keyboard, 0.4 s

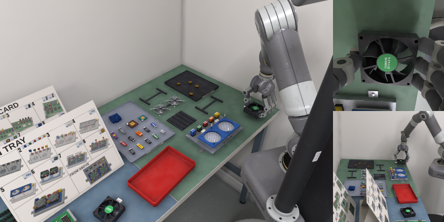R 420 826 1040, -4 100 4, 66 5 -75, 74, tips 0 -51 176, 30 47 178, 0 46 178, -30 46 178. Base. Camera 885, -2 63 78, 100 3 0

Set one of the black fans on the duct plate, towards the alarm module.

> a49 r38 s32 q1 x15
